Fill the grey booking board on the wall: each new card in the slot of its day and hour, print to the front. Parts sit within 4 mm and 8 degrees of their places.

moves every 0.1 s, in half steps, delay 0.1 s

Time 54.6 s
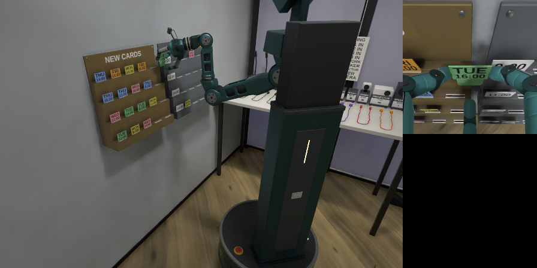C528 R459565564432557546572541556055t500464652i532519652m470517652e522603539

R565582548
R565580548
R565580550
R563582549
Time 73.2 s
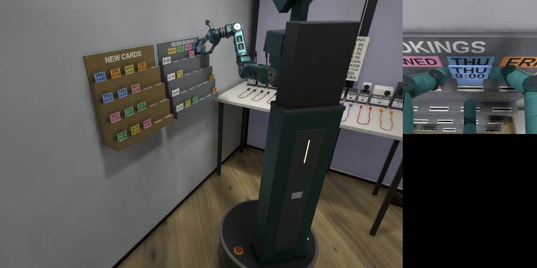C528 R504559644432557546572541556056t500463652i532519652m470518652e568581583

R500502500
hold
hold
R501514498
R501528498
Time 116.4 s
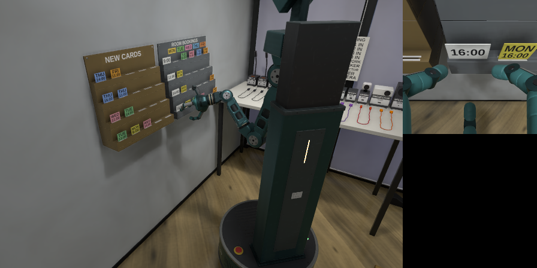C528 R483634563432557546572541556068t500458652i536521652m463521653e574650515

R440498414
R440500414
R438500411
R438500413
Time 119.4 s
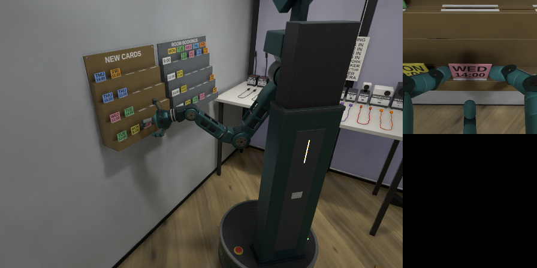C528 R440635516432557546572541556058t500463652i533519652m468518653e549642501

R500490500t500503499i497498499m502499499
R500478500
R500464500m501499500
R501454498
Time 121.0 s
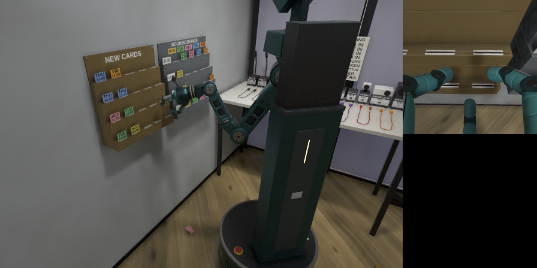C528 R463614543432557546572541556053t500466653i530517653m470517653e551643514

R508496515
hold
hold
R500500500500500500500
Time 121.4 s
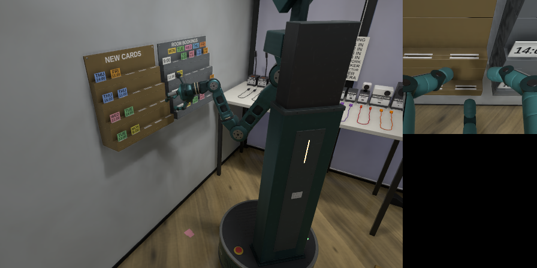C528 R466613549432557546572541556053t500466653i530517653m470517652e552642518

R512498493
R531496480
R550494465
R563496456
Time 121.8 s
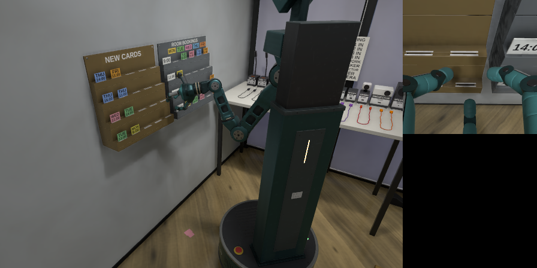C528 R469613547432557546572541556053t500466653i530517653m470517652e553643517

R552500463
R528502481
hold
hold
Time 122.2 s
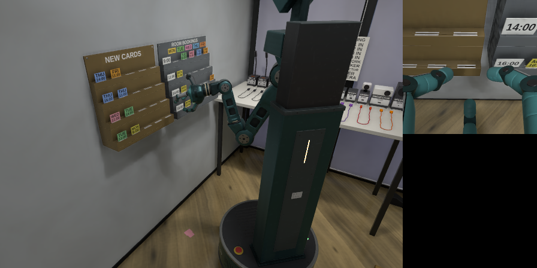C528 R479612540432557546572541556053t500466653i530517653m470517652e559646513

hold
hold
Rt500499500
Rt500492502i506504502m494504502
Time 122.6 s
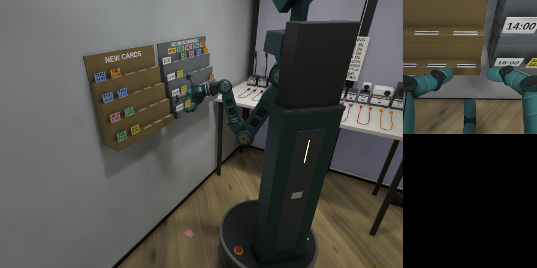C528 R479612540432557546572541556053t500466653i530517653m470517652e558646513

Rt500477504i516509503m480512504
Rt500465503i529517503m473516503
Rt500462499i529517500m465520498
Rt500474497i528516497m475515497
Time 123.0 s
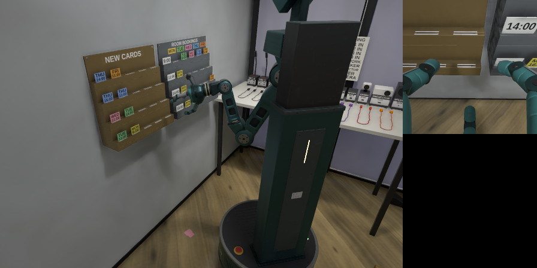C528 R479612540432557546572541556102t500438657i550529657m449529657e558646513

Rt500486497i518510496m483510496
Rt500493498
hold
hold
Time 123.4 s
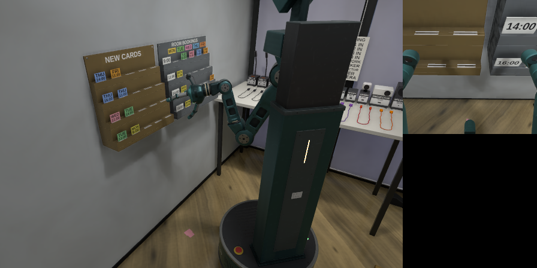C528 R479612540432557546572541556148t500417653i572542653m428541653e558646513

R500502500t500500499m501500500
R503520503500498494500t500511500i495497500m505497500
R507542504498496487500t500513500i490494500m510494500
R510570507495492480500t500511500m510494500
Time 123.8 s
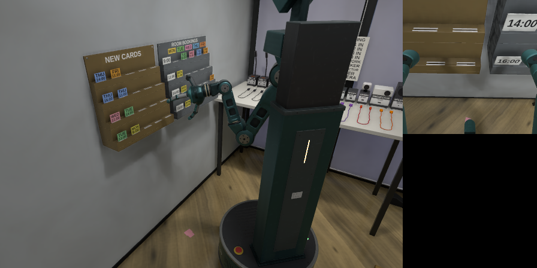C528 R479615540433559545573539556142t500422653i570540653m431540653e559646513

R514590510495490476500t500507499i491495499m509495499
R518600509493490473500t500505500i491495500m510494500
R520602510491490472500t500504500i490494500m510494500
R520604510491490472500t500505500i490494500m511494500
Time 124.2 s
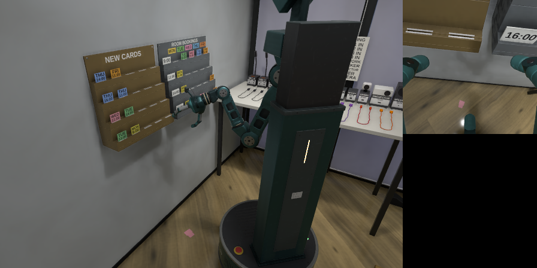C528 R482634542442572538575529560117t500432653i558533653m443533652e566649513

R518602511491488474500t500507500i490494500m510494500
R518602511491488474500t500508500i490494500m510494500
R518600511491488474500t500508500i490494500m510494500
R518602509490488476500t500508500i490494498m510494496
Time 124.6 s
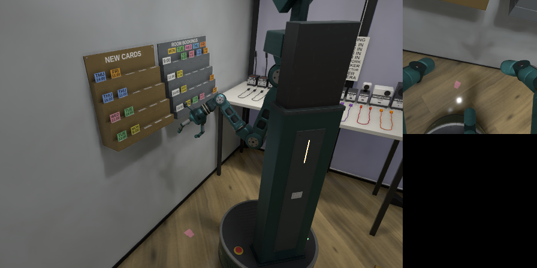C528 R486655544454584529574519565093t500440653i546527653m455526653e571650512

R520602510490488476500t500508500i490494494
R520602510490488476500t500508500i496498498
R520600510490488478500t500510499i497498496m502499497
R522600511490488478500t500510495i500500499m501500499
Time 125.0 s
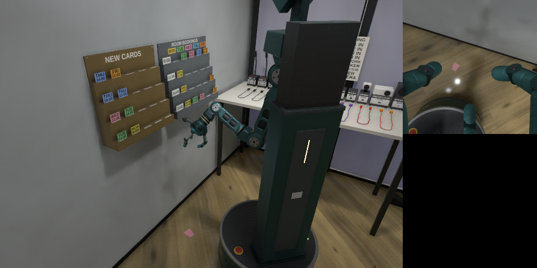C528 R491677546466592519570511570072t500450653i536521649m464521649e573651512

R524600509490488478500t500502499i494496496m505497497
R522600509490488478500t500503498i499500499m501500499
R522602509490488478500t500503500i498499499m502499499
R522602511490488478500t500508498i496498499m504498499
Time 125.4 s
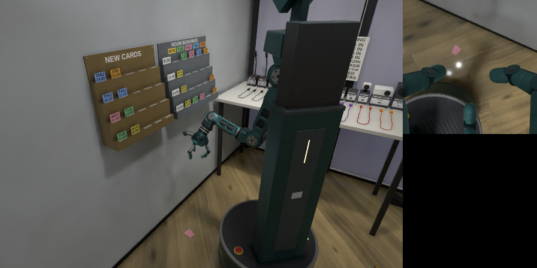C528 R496698547480597510565506575063t500456650i533519646m467519646e572650515

R519602512489490480500t500501500i501500500m499500500
R522602511491490481500t500502500i497498499m503498499
R522598509493492481500t500499498i503502501m497502501
R522578504496492486500t500500497
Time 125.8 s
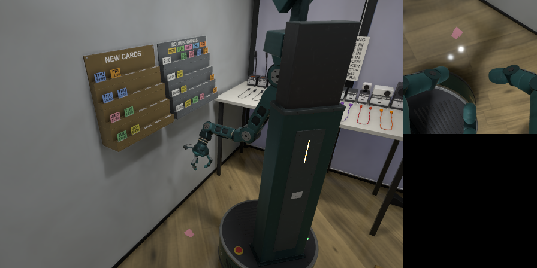C528 R501719549494600502560502580058t500461649i531518646m469518646e566647521

R518554501496494491500
R513528500
R506510500499500498500
hold
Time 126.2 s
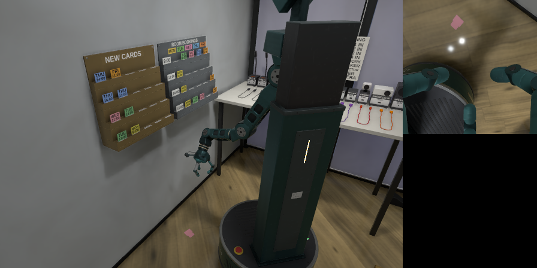C528 R504729550499600500557500582062t500460647i534520647m466520647e560644526

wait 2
R501504498
R501512498e501514498
R500520500e501524498
R500530500e501534498
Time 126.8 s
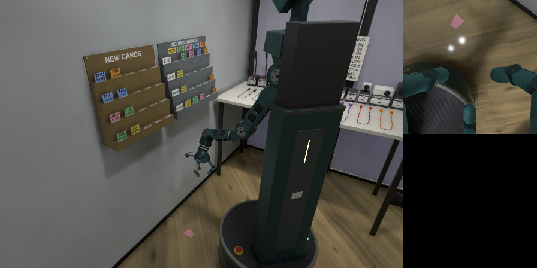C528 R504730550500600500558500582062t500460646i534520647m466520647e560644526

R499538502e500538500
R500546500e498544499
R500552500e497542503
R500554500e495540503
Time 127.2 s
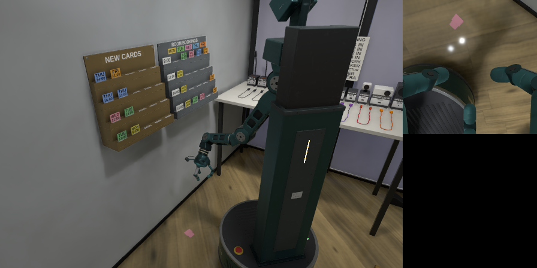C528 R504738550500600500558500582062t500460646i534520647m466520647e560652526

R500548500e498542501
R500542500e501544498
R500542500e501544498
R500544500e500544500
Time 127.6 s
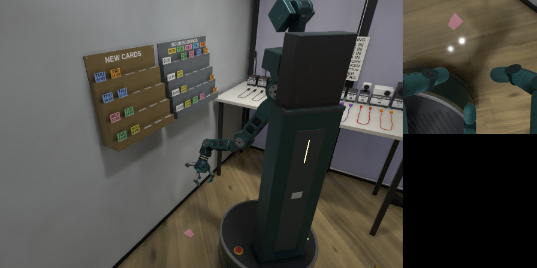C528 R504748550500600500558500582062t500460646i534520647m466520647e560661527

R500546500e500544500
R500542500e501546498
R500544500e501544498
R500542500e501544498
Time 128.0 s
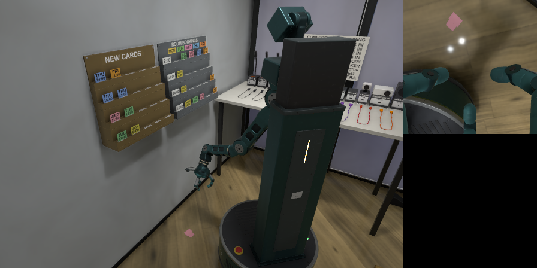C528 R504757550500600500558500582062t500460646i534520647m466520647e560670527

R500544500e500544500
R500544500e501546498
R500546500e500546500
R500546500e500546500
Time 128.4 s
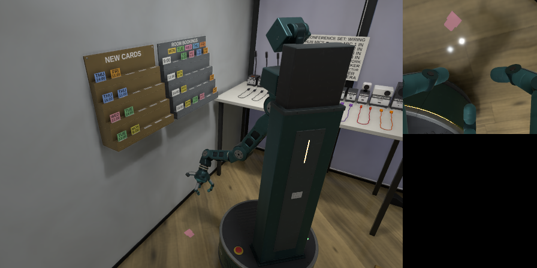C528 R504766550500600500558500582062t500460646i534520647m466520647e560679527

R500544500e501546498
R500544500e501546498
R500544500e501546498
R500548500e500544500
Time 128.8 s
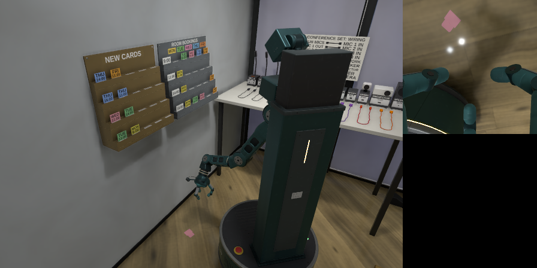C528 R504776550500600500558500582062t500460646i534520647m466520647e560688527

R500546500e500544500
R500544500e500544500
R500544500e501544498
R500542500e501544498
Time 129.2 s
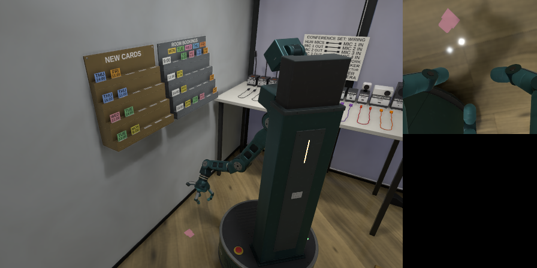C528 R504785550500600500558500582062t500460646i534520647m466520647e559698527

R500542500e501544498
R500542500e501544498
R500542500e502546499
R500536500e506548495
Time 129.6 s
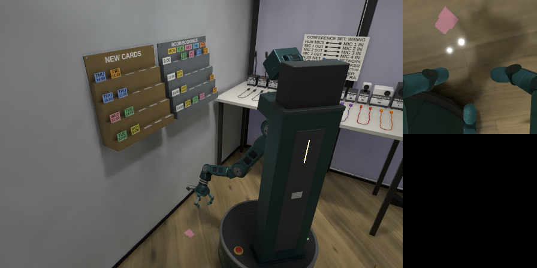C528 R504794550500600500558500582062t500460646i534520647m466520647e560707527

R500528500e506544493
R500518500e503528497
hold
hold
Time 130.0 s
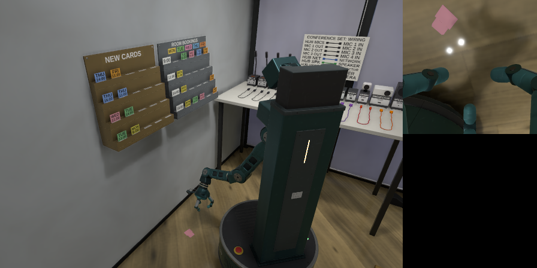C528 R504800550500600500558500582062t500460646i534520647m466520647e561715526

hold
R500502500
hold
hold
B500500506
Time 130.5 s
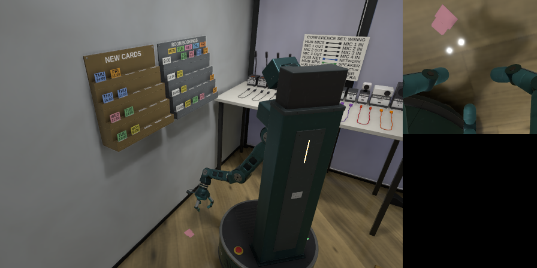C528 R504800550500600500558500582062t500460646i534520647m466520647e560715526

B500500521
B500500540
B500500556
R499500498 B500500565
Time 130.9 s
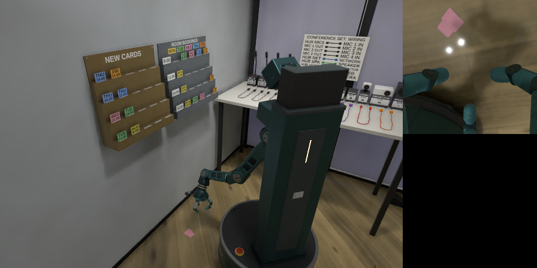C528 R500800545500600500553500585062t500460646i534520647m466520647e558715524

B500500568
B500500565
B500500554
B500500539
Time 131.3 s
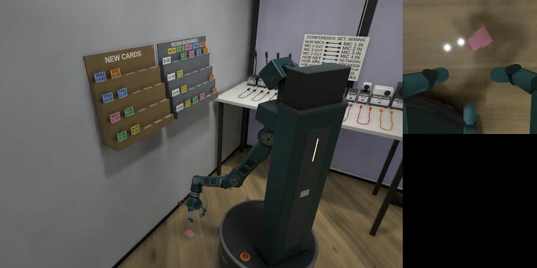C528 R490800526500600500536500593062t500460646i534520647m466520647e551715517

B500500520
R501500502 B506500506
B520500498
R499502502500500500500 B537500498
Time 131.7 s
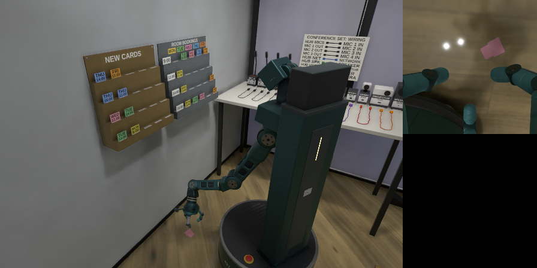C528 R487800519500600500529500596062t500460646i534520647m466520647e548715514

R499504502 B548500499
B550500500
B543500500
B529500500
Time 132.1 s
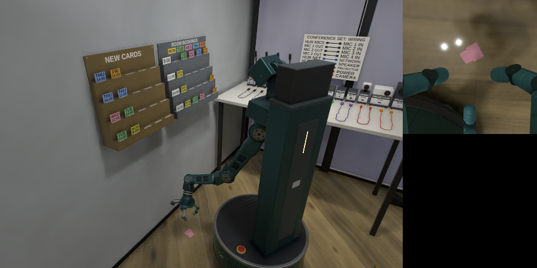C528 R479801535500600500530500596062t500460646i534520647m466520647e540715529

B512500501
hold
hold
hold
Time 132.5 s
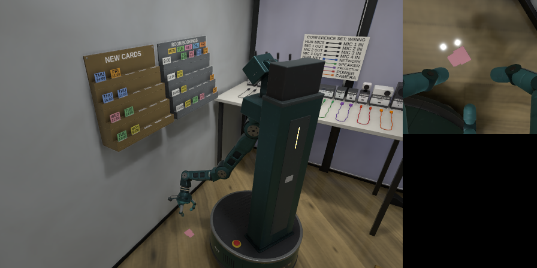C528 R475801541500600500529500596062t500460646i534520647m466520647e536715536

hold
hold
hold
R500504500
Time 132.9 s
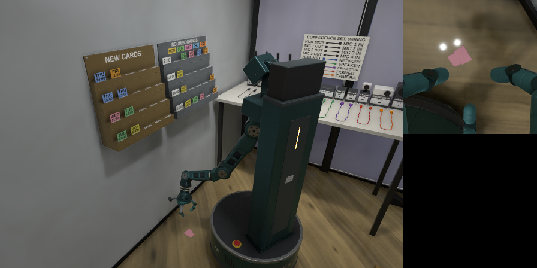C528 R475801541500600500529500596062t500460646i534520647m466520647e537715536

R500516500e500516500
R500532500e500534500
R500546500e500544500
R500554500e493542502
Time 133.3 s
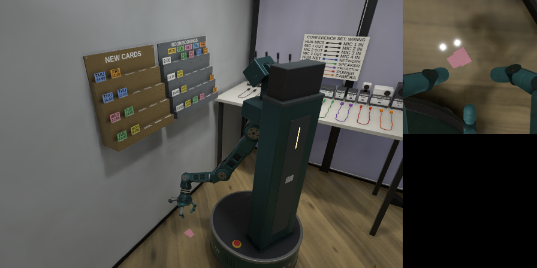C528 R475805541500600500529500596062t500460646i534520647m466520647e536718536

R500550500e495542503
R500548500e498542501
R500544500e500544500
R500544500e500544500
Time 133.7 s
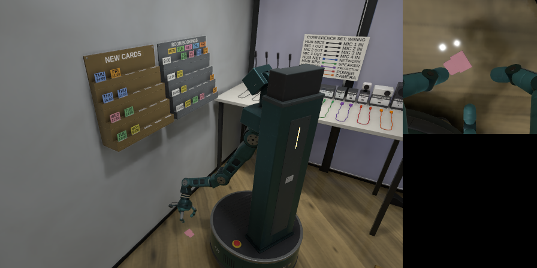C528 R475816541500600500529500596062t500460646i534520647m466520647e535727536

R500542500e500544500
R500540500e502544499
R500540500e502544499
R500544500e500544500
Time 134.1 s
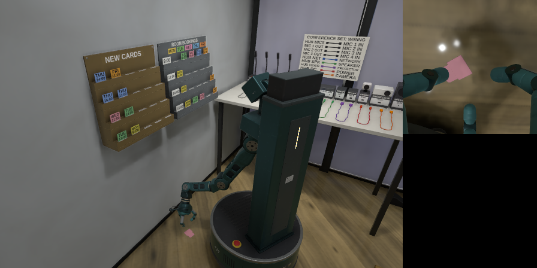C528 R475824541500600500529500596062t500460646i534520647m466520647e535736536

R500540500e502546499
R500526500e507544496
hold
hold
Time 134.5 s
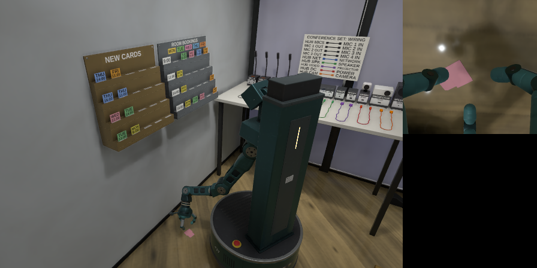C528 R475831541500600500529500596062t500460646i534520647m466520647e536745536

hold
R500502500
hold
R500502500
R500512500e500512500
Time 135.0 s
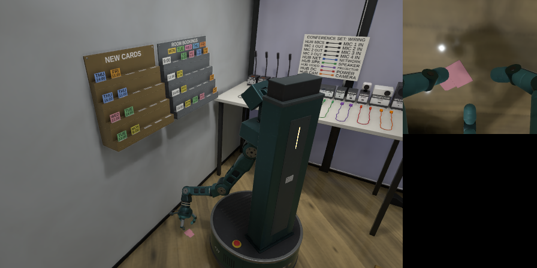C528 R475831541500600500529500596062t500460646i534520647m466520647e537746536

R500528500e500530500
R500542500e500542500
R500544500e500544500
R500536500e500540500
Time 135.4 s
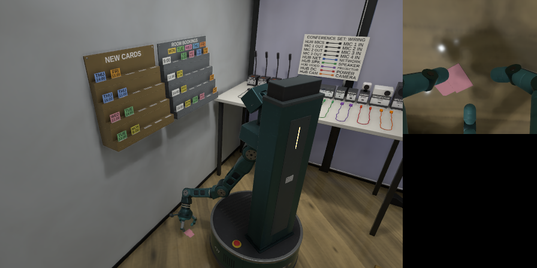C528 R475836541500600500529500596062t500460646i534520647m466520647e536751536

R500520500e502524501
hold
hold
R500500500
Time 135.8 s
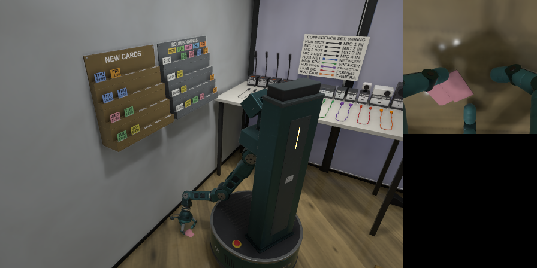C528 R475841541500600500529500596062t500460646i534520647m466520647e537756536

hold
hold
R498500499
R496500499
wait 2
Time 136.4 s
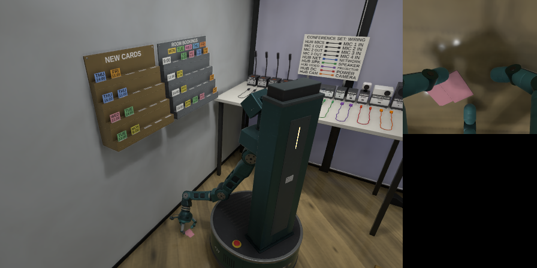C528 R475841541500600500529500596062t500460646i534520647m466520647e536756536

hold
R499506502500502500500t500503496i498499496m502499496
R501512502t500503499i497498499m503498499
R502516501t500501498i499499497m501499497
R500516500t500500501i499499500m501499500
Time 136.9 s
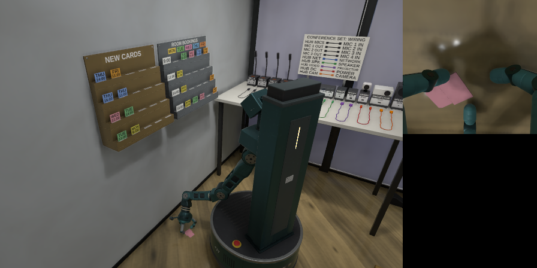C528 R475842541500600500530500595058t500463644i532519645m468519645e535755536

R498514499t500501500i498499499m502499499
R500512500t500500501i500500499m500500499
Rt500501500i498499498m502499498
R501512502m503498499
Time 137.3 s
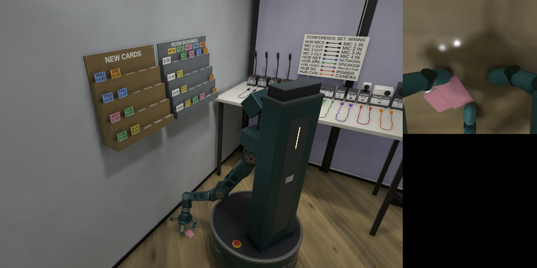C528 R475844541500600499530501595057t500463644i531518644m468518644e534754537

R501512502t500501500i498499499m502499499
hold
Ri501500500
hold
Rt500501500i500500499m501499499
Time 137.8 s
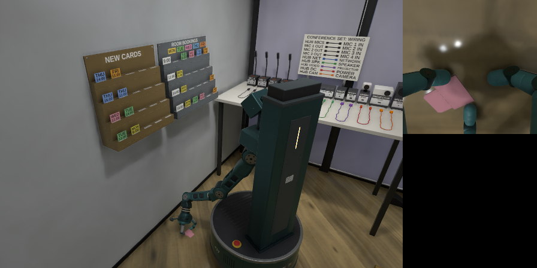C528 R475844540500600499530502595054t500463643i530517642m469518642e533754537

Rt500502500i499499499m502499499
hold
R501510504t500503500i498499499m502499499
hold
